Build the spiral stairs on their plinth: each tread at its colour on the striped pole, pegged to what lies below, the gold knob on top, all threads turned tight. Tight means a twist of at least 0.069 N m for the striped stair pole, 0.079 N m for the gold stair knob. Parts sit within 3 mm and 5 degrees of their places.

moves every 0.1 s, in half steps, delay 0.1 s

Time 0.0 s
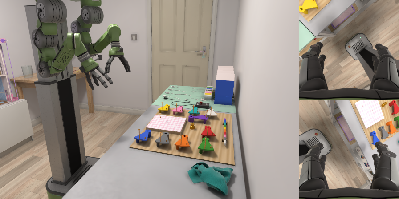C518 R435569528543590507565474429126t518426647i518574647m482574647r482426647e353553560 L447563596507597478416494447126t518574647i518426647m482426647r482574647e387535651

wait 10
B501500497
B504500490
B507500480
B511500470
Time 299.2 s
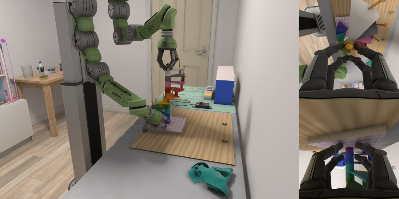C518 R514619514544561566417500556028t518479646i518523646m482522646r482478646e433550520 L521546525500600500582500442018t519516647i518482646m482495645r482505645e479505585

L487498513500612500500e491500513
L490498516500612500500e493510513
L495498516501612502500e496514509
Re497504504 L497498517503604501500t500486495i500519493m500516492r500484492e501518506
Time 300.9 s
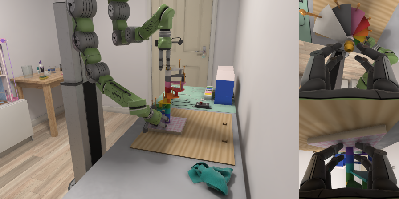C518 R514619514544561566417500556028t518479646i518523646m482522646r482478646e433551520 L519546528500600500508501400035t519525646i518474646m482476646r482524647e477506588

L507500483499382498500
L511500486499382498500
L515498490500382500500e509480491
L517498494500382500500e511488490
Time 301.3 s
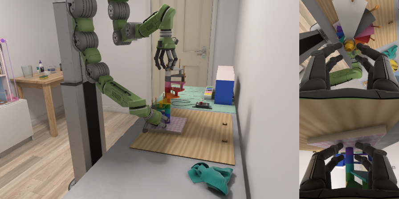C518 R514619514544561566417500556028t518479646i518523646m482522646r482478646e433551520 L520546524500600500582500443034t519525646i518475646m482475646r482525647e478500586

L519500497499380498500e510496493
L518500500499380498500e509500496
L518500505500382500500e510500497
L516500510500382500500e508500503
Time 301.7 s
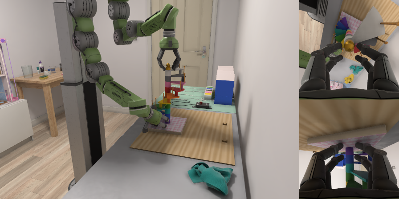C518 R514619514544561566417500556028t518479646i518523646m482522646r482478646e433551520 L524546524500600500596499529034t519525646i518475646m482475646r482525647e481499585

L513500513500382500500e505502506
L512500514500380500500e502502508
L508500516499380498500e501500511
L503500519499382498500e497502513
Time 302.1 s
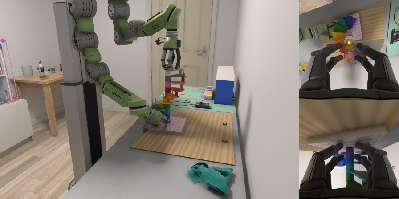C518 R514619514544561566417500556028t518479646i518523646m482522646r482478646e433551520 L527546526500600500538500593034t519525646i518475646m482475646r482525647e481499586

L499500521500382500500e496506513
L496498520500380500500e495508512
L493498517500380500500e493506513
L489500514500382500500e490504512
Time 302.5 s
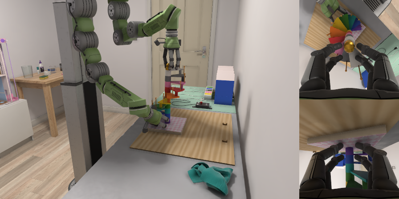C518 R514619514544561566417500556028t518479646i518523646m482522646r482478646e433551520 L527546531501600500451500587034t519525646i518475646m482475646r482525647e480501589

L486500512500382500500e489504510
L482500509500380500500e488506508
L482500504500380500500e489506505
L482500500500382500500e490506503
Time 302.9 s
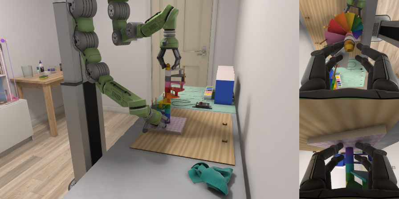C518 R514619514544561566417500556028t518479646i518523646m482522646r482478646e433551520 L524546533500600500401500517034t519525646i518475646m482475646r482525647e477502592

L483500497500390500500e492504502
L489500496500430500500e496500500
L496500497500474500500e497498499
L500500500
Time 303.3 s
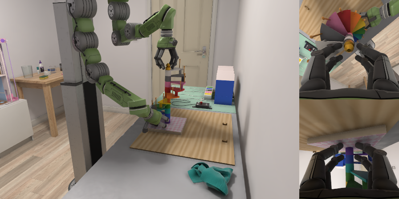C518 R514619514544561566417500556028t518479646i518523646m482522646r482478646e433551520 L521546532500600500411500454034t519525646i518475646m482475646r482525647e476502592

hold
Lt500498500i500502500m500502500r500497500
Lt500496500i500505500m500505500r500495500
Lt500496500r500495500
Lt500496500i500505500m500505500r500495500
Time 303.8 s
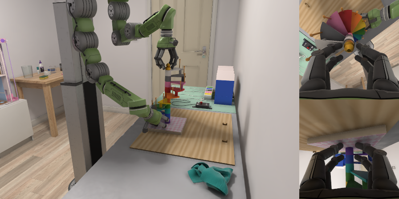C518 R514619514544561566417500556028t518479646i518523646m482522646r482478646e433551520 L521546532500600500411500454029t519523646i518478646m482478646r482522647e476502592

Lt500496500i500505500m500505500r500495500
Lt500496500i500505500m500505500r500495500
Lt500496500i500499500m500505500r500495500
Lt500501500i500499500m500505500r500495500
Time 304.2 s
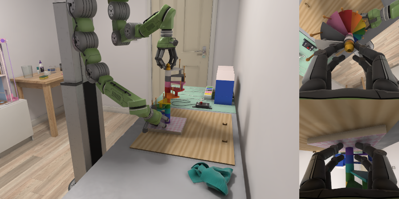C518 R514619514544561566417500556028t518479646i518523646m482522646r482478646e433551520 L521546532500600500411500454022t519519647i518481647m482484646r482516647e476502592

Lm500505500r500495500
Lm500505500r500495500
Lm500505500r500495500
Lm500505500r500495500
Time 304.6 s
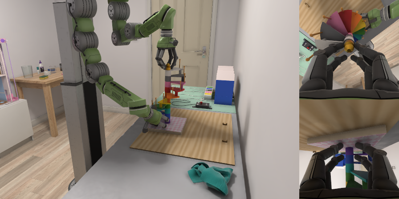C518 R514619514544561566417500556028t518479646i518523646m482522646r482478646e433551520 L521546532500600500411500454025t519520647i518479647m482489647r482511647e476502592

Lm500505500r500494500
Lt500499500i500502500m500501500r500499500
Lt500492498i500512496m500509496r500490495
Lt500498500i500503499m500503499r500497499
Lt500498499i500504498m500504498r500496498
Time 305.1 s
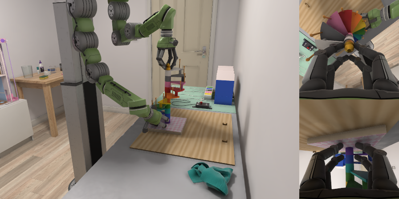C518 R514619514544561566417500556028t518479646i518523646m482522646r482478646e433551520 L521546532500600500411500454022t519519647i518481647m482493647r482506647e476502592

Lt500492497i500513495m500513494r500487494
Lt500485494i500522491m500522488r500478488
Lt500483493i500525489m500524486r500475486
L501498502500508500500
L506498504500550500500
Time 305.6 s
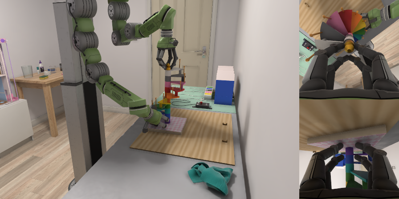C518 R514619514544561566417500556028t518479646i518523646m482522646r482478646e433551520 L521546532500600501410500456019t519517646i518483646m482494646r482505646e476502592

L513498504500594500500
L516498501500614500500
L517498498500618500500e513506491
L517498494500618500500e512496492
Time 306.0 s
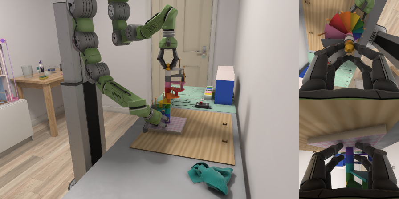C518 R514619514544561566417500556028t518479646i518523646m482522646r482478646e433551520 L524546533500600501405500532019t519517646i518483646m482494646r482505646e479505590

L515498490500620500500e511492490
L512498487500620500500e512492487
L508498485498618501500
L505498484499620503500e510502484
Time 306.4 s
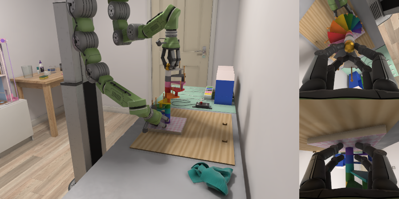C518 R514619514544561566417500556028t518479646i518523646m482522646r482478646e433551520 L527547530500600500465500594019t519517646i518483646m482494646r482505646e481504588

L503498483500620500500e506496486
L497498481500618500500e503498487
L492498484500618500500e501500488
L490498485500618500500e499502489
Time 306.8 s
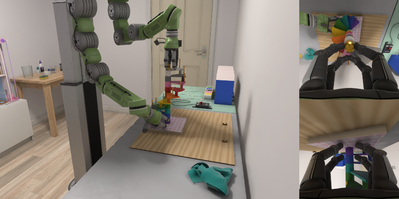C518 R514619514544561566417500556028t518479646i518522646m482522646r482478646e433552520 L527547526500600500551499586019t519517646i518483646m482494646r482505646e482504585

L487498487500618500500e495498494
L484498490501620502500e494496496
L482500495501620502500e491498500
L481498498500618500500e490500503
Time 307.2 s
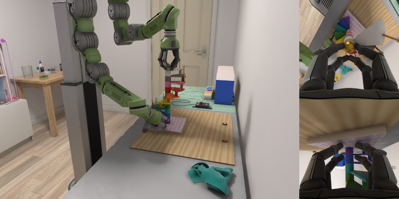C518 R514619514544561566417500556028t518479646i518522646m482522646r482478646e433551520 L524547524500600501599500514018t519517646i518483646m482494646r482505646e481504584

L481498503500618500500e489502505
L483498506500618500500e490502507
L485498510501618502500e489500510
L487498513501620502500e490500512
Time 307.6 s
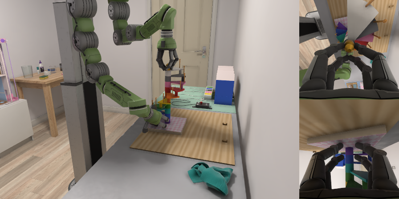C518 R514619514544561566417500556028t518479646i518522646m482522646r482478646e433551520 L520547525500600500574500432018t519517646i518483646m482494646r482505646e478505586

L490498516500620500500e493506513
Re498502501 L493498517500618500500e496518509
L497498517500610500500t500488495i500518493m500518491r500482490
L501498511500570500500t500496498i500506498m500506497r500494497
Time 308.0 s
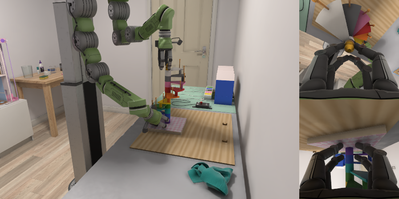C518 R514619514544561566417500556028t518479646i518522646m482522646r482478646e433551520 L519547528500600500496500400019t519517646i518483646m482494646r482505646e477508588

Lt500501500i500499500m500499500r500501500
Lt500501500i500499500m500499500r500501500
Lt500502500i500499500m500499500r500501500
L498500501t500502500i500499500m500498500r500502500
Lt500506500i500495500m500493500r500507500
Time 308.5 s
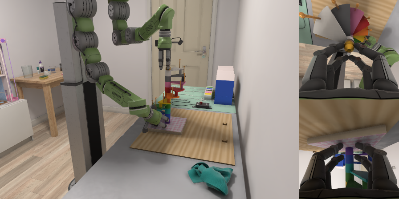C518 R514619514544561566417500556028t518479646i518522646m482522646r482478646e433551520 L519546529500600500485500401024t519520646i518480647m482492646r482507647e477509589

Lt500508500i500490500m500484500r500515500
Lt499505500i500492500m500485500r500516500
Lt499501500i500497500
L500500500500492500500t500498500i500502500m500495500
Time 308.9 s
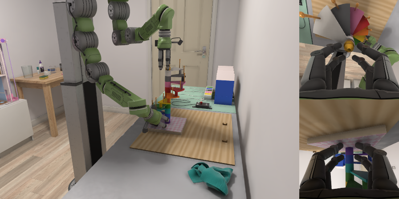C518 R514619514544561566417500556028t518479646i518522646m482522646r482478646e433551520 L519546529500600500485500401039t519527646i518472647m482478646r482521647e477509589

L501500493500452500500i500503500
L502500486500408500500
L503500483500388500500
L508500485500382500500i500501500
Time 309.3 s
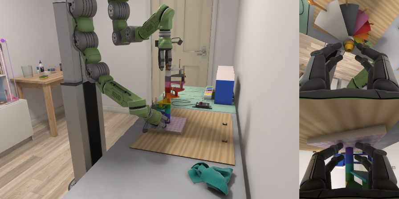C518 R514619514544561566417500556028t518479646i518522646m482522646r482478646e433551520 L519547527500600500531500405035t519525646i518474647m482475646r482525647e477505587

L512498487499382498500
L515500490499382498500
L516500492500382500500e511486490
L516500496500384500500e512496492
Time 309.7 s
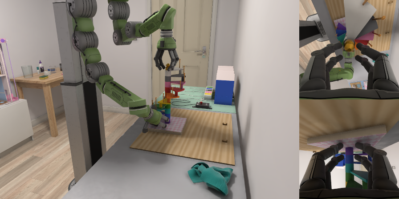C518 R514619514544561566417500556028t518479646i518522646m482522646r482478646e433551520 L521547524500600500593500464034t519525646i518475647m482475646r482525647e479499585

L519498502499384498500e511502495
L518498505499382498500e509500500
L515500508500382500500e507500501
L513500513500382500500e506500504
